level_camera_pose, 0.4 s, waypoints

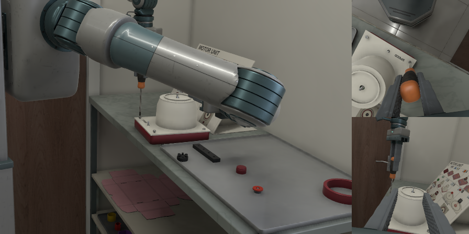R 95 355 1478, -42 5 91, 91 0 42, 50. L -101 351 1706, 0 100 0, -87 0 50, 29. Base. Camera 554, 2 28 96, 100 -5 0
R524589619458505591591500542050 L475588676500600500413500550029 B500500500

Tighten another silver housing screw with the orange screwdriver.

L475590676500600500407500536019
